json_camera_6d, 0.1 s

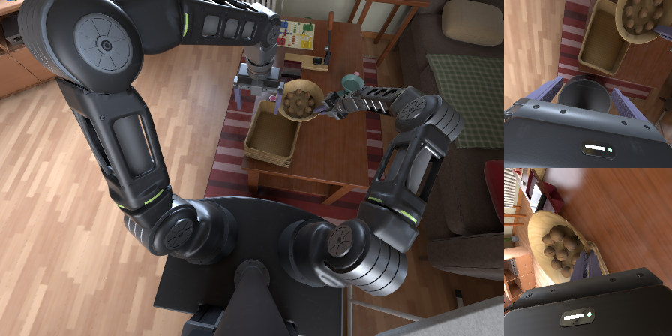R 306 -266 995, -36 -8 93, 71 62 33, 5. L 19 -199 694, 0 39 92, 99 16 -6, 110. Camera 1439, 0 -39 -92
{"right": {"position": [0.306, -0.266, 0.995], "rotation": [0.601, -0.782, 0.167, 0.715, 0.619, 0.326], "gripper": 0.005}, "left": {"position": [0.019, -0.199, 0.694], "rotation": [0.169, -0.908, 0.383, 0.986, 0.157, -0.063], "gripper": 0.110}}

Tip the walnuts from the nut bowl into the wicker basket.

{"right": {"position": [0.284, -0.281, 0.992], "rotation": [0.572, -0.820, 0.021, 0.758, 0.538, 0.368], "gripper": 0.000}, "left": {"position": [0.019, -0.199, 0.694], "rotation": [0.169, -0.908, 0.384, 0.986, 0.156, -0.063], "gripper": 0.110}}
